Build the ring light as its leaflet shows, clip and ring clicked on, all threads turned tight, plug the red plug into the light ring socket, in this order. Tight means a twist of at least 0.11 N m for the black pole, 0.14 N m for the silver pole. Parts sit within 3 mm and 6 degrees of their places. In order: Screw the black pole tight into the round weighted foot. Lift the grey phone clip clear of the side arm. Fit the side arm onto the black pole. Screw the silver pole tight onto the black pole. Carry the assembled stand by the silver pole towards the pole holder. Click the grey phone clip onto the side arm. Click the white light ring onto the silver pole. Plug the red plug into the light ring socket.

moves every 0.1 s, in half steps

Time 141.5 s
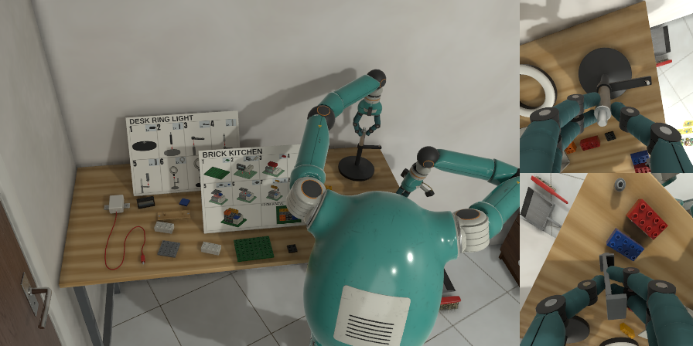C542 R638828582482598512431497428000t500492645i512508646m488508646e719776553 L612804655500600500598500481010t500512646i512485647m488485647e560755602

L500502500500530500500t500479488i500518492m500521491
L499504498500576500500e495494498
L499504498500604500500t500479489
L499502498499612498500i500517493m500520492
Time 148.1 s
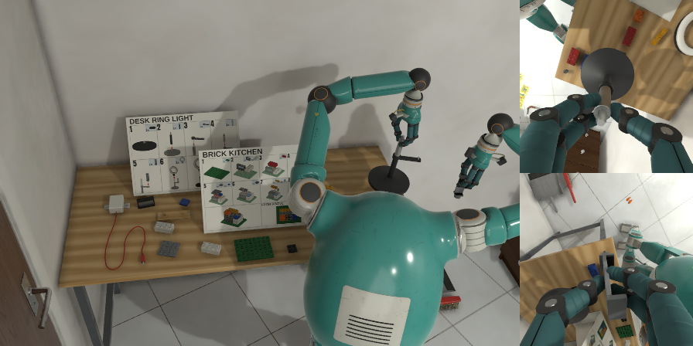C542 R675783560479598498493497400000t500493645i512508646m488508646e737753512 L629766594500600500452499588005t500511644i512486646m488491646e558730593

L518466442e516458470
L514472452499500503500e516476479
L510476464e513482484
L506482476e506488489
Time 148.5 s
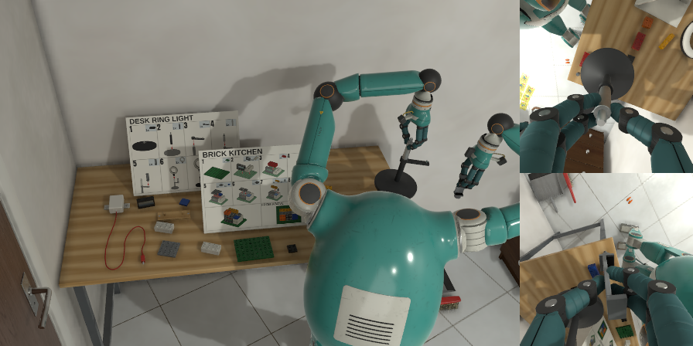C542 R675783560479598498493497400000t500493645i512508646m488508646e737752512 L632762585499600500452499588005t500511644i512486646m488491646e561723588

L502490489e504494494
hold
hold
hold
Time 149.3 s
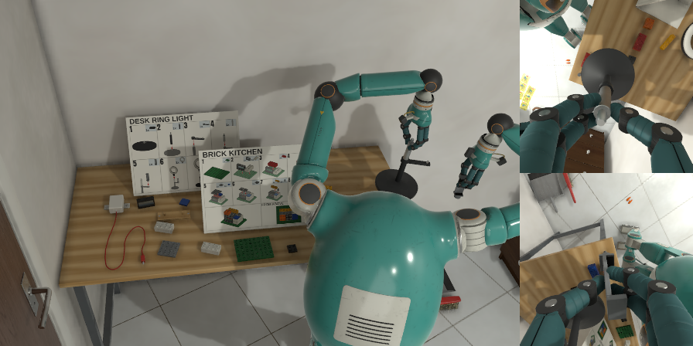C542 R675784560479598498493497400000t500493645i512508646m488508646e737753512 L632761583499600500452500588005t500511644i512486646m488491646e562723588

hold
Ri500477487m500477488 B498502503
B494507510
B489513519
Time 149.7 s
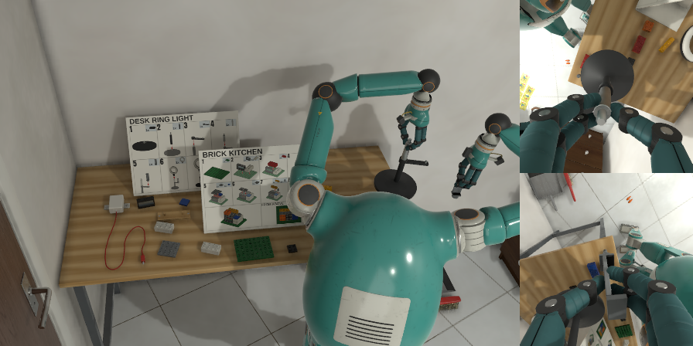C542 R672784561479598498495497400000t500493645i512508646m488508646e735753513 L629761583498600500450500587005t500511644i512486646m488491646e559723586

R495498498500500500500 B485518527
R495498498 B481523534
Lt500471482m500520490 B477527540
B473529545
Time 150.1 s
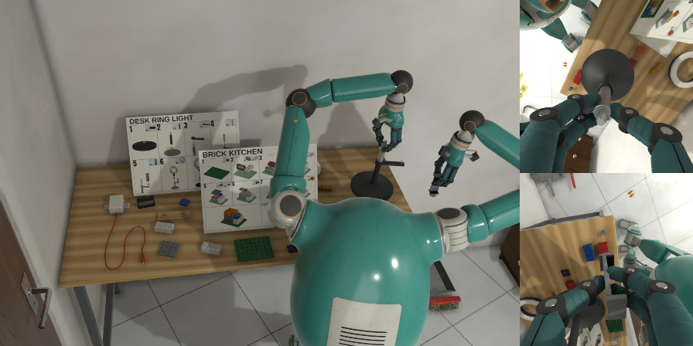C542 R652784562479598495506496400000t500493645i512508646m488508646e721753520 L606761579499600499441500580005t500511644i512486646m488491646e539723576

B471531548
B470533550
B469534552
B470534552
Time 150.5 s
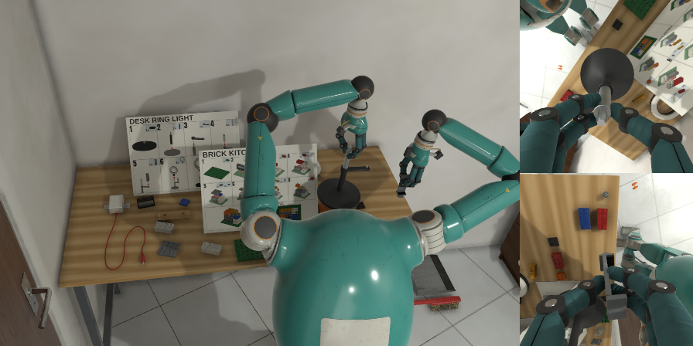C542 R624784559480598492522496403000t500493645i512508646m488508646e699753529 L576761569499600499429500570005t500511644i512486646m488491646e511723556

B471532550
B473530546
B476527541
B479524536
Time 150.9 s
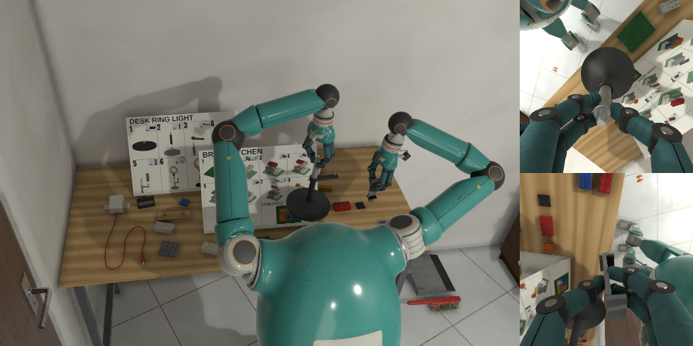C542 R602783553482598490534496406000t500493645i512508646m488508646e678753534 L553761557499600499421500561005t500511644i512486646m488491646e487723533

B483519529
L503496501 B488514522
Li500531482 B493509514
hold
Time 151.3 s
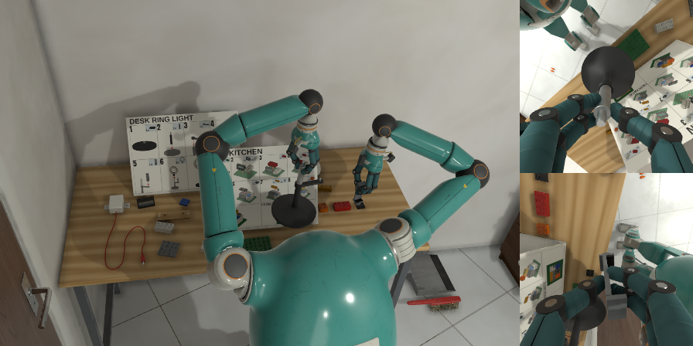C542 R590783549482598489541497409000t500493645i512508646m488508646e667753535 L541761549499600499416500555005t500511644i512486646m488491646e477723521

B500501502
B502502503
B504503506
B505505509
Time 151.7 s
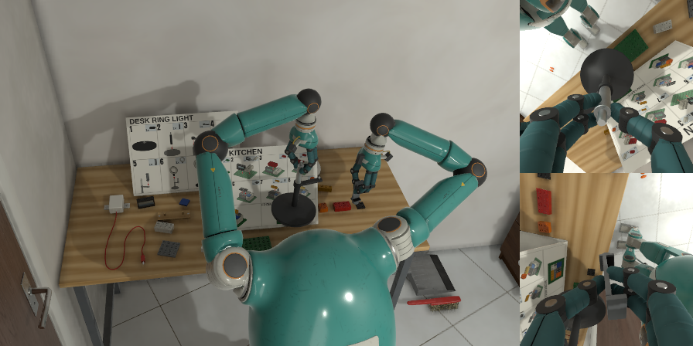C542 R588784550482598488542497409000t500493645i512508646m488508646e665753537 L539761550499600499416499554005t500511644i512486646m488491646e475723521

B506506511
B507506512
B507506512
B507506512
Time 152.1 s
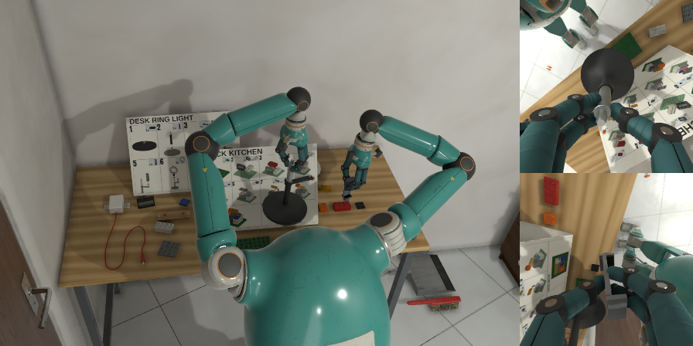C542 R581784554483598487545496411000t500493645i512508646m488508646e659753543 L532761552499600499414500551005t500511644i512486646m488491646e470723520

B507506512
B506505510
B505504508
B503503506
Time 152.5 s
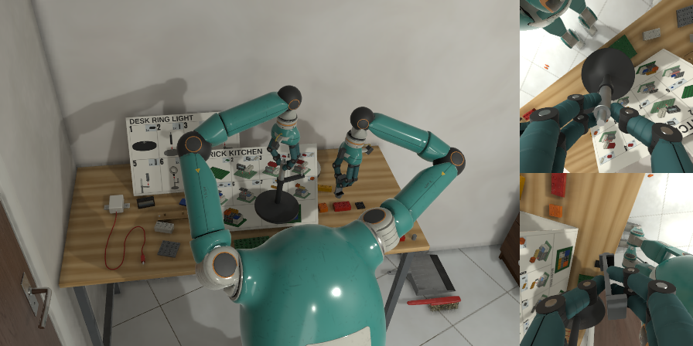C542 R575784557483598487548496412000t500493645i512508646m488508646e653753548 L526761554499600499412500548005t500511644i512486646m488491646e465723520

hold
B501501501
hold
B501500501
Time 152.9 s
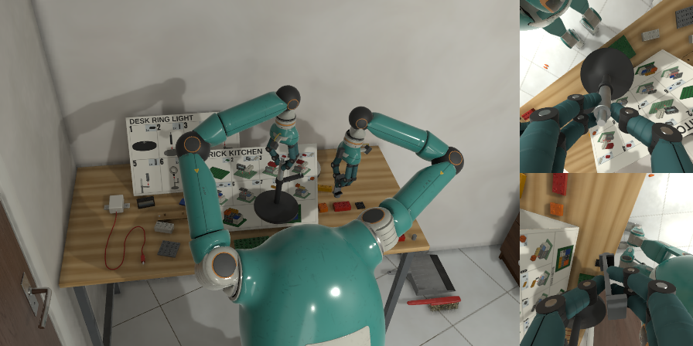C542 R574784557483598487548497412000t500493645i512508646m488508646e652753549 L525761554499600499412500548005t500511644i512486646m488491646e464723519

hold
B501501502
B501502503
B501502503
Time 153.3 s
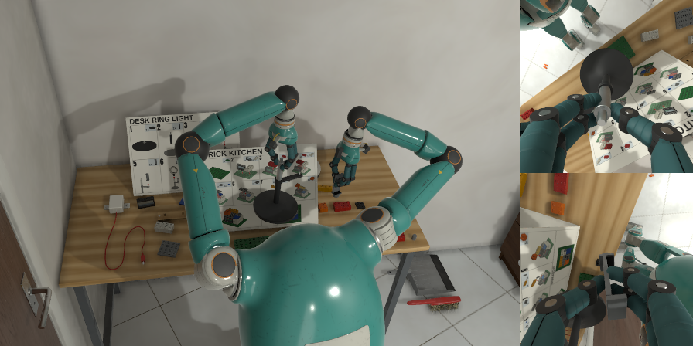C542 R573784557483598487549497413000t500493645i512508646m488508646e651753550 L524761554499600499412500547005t500511644i512486646m488491646e463723519

B502501503
B503501503
B503502504
B502503504
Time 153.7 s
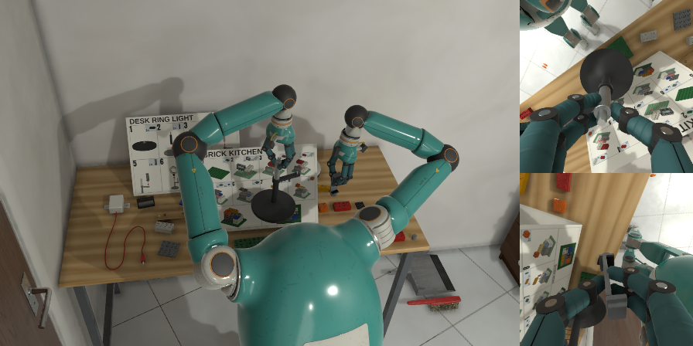C542 R571784559483598487549496413000t500493645i512508646m488508646e649753552 L522761555499600499411500546005t500511644i512486646m488491646e461723519

B502503505
B503502505
B503502505
B503503506
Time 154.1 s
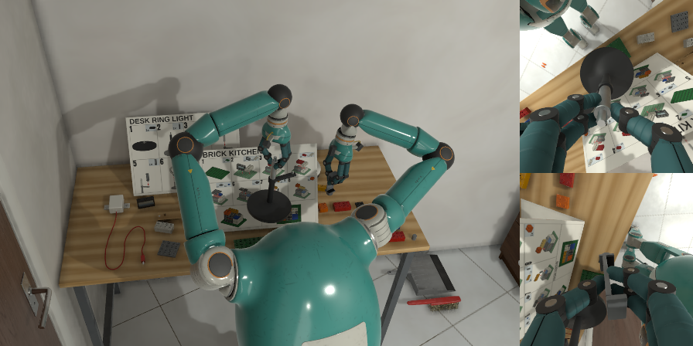C542 R568784560484598486551497414000t500493645i512508646m488508646e646753554 L519761555499600499411500545005t500511644i512486646m488491646e459723519

Lt500471483i500531481m500519491 B504503506
B504503506
B504503506
B504503507
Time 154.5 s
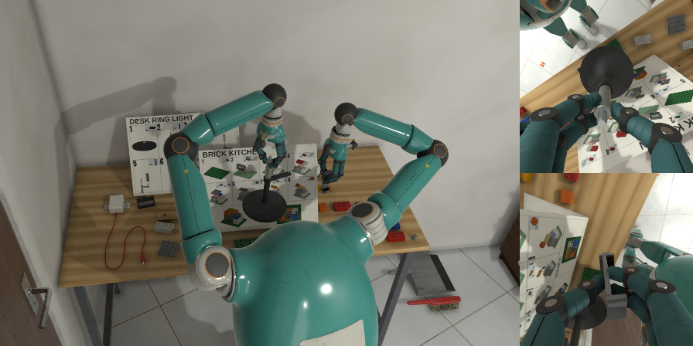C542 R564784561484598486552497415000t500493645i512508646m488508646e642753557 L515761555499600499410500543005t500511645i512487645m488491646e456723518

B504503507
B504504507
B504504507
B504503507
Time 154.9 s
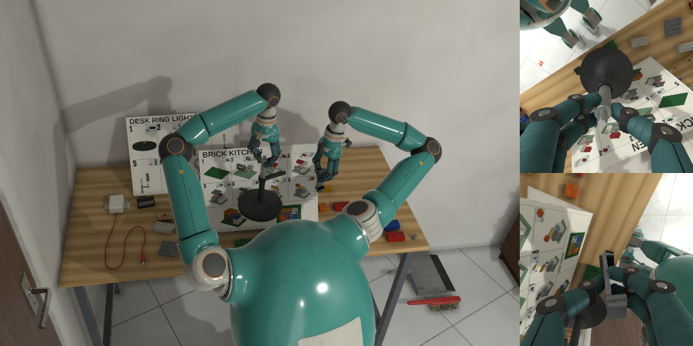C542 R559784563484598486554497416000t500493645i512508646m488508646e638753560 L511761556499600499409500541005t500511645i512487645m488491646e453723517

B504503507
R502500499 B504504506
B504504506
B504503507
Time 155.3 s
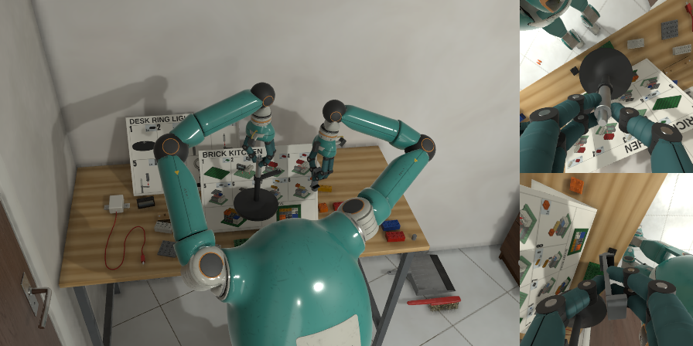C542 R556784564484598485556497417000t500493645i512508646m488508646e634753563 L508761556499600499408499540005t500511645i512487646m488491646e449723517

B504503507
B504503507
B504503506
Rm500476487 B504503506
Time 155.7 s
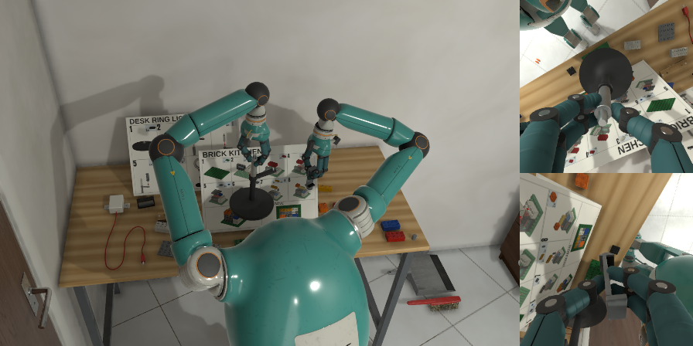C542 R552784565485598485558497418000t500493645i512508646m488508646e630753566 L504761557499600499407499538005t500511645i512487646m488491646e446723516

B503503506
B503503506
B503503505
B503503505
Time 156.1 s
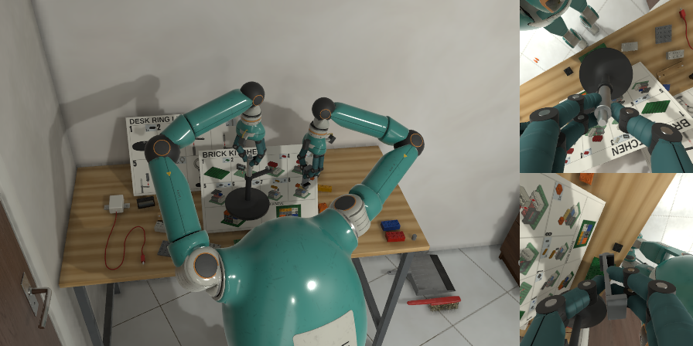C542 R548784567485598485559497419000t500493645i512508646m488508646e627753569 L500761557499600499407499536005t500511645i512487645m488491646e444723515

B503502505
B503502505
B503502504
B502502503
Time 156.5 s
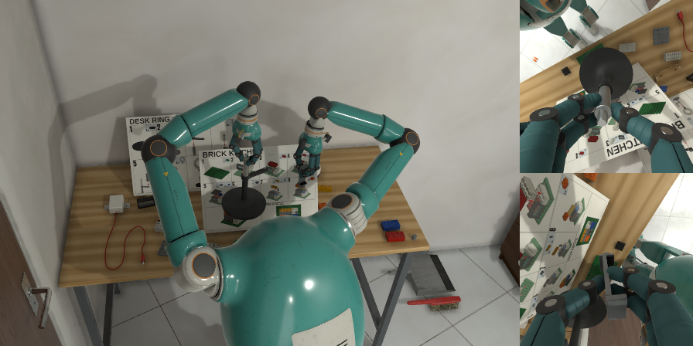C542 R545784568485598485560497420000t500493645i512508646m488508646e624753571 L497761557499600499406499535005t500511645i512487646m488491646e442723514

B502502503
B502501503
B501501503
hold
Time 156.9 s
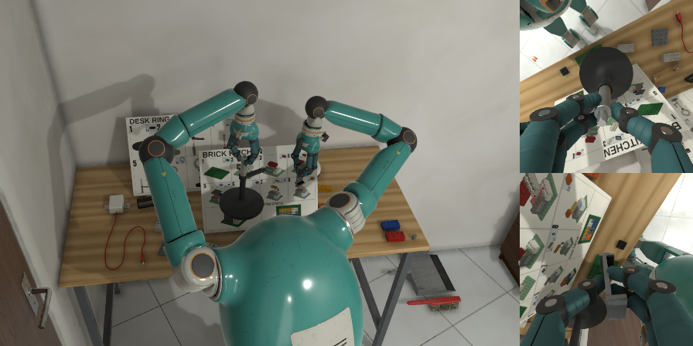C542 R543784568485598484561496421000t500493645i512508646m488508646e622753572 L496761557499600499406500534005t500511645i512487645m488491646e440723514

B501501501
hold
B501500501
hold
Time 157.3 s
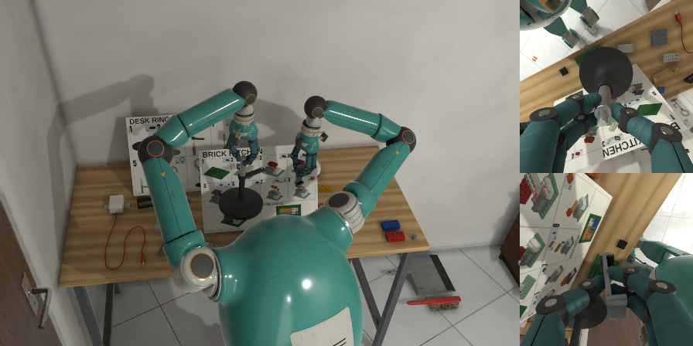C542 R543784568485598484561497421000t500493645i512508646m488508646e621753572 L495761557499600499406500534005t500511645i512487645m488491646e440723514

B501501502
B502503505
B504504507
B506505509
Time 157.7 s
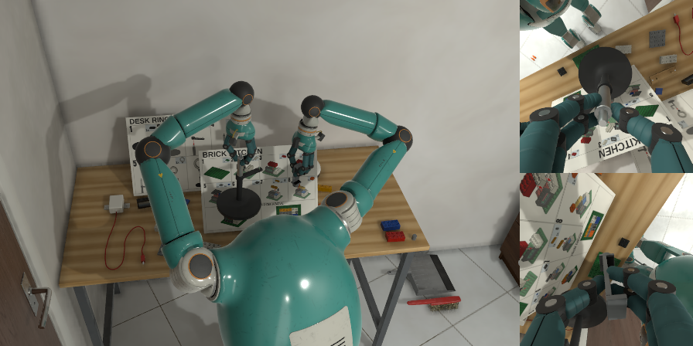C542 R540783569486598484562497422000t500493645i512508646m488508646e618753574 L492761557499600499405499532005t500511645i512487645m488491646e438723513

B506505510
B507505512
B507506513
B507507513
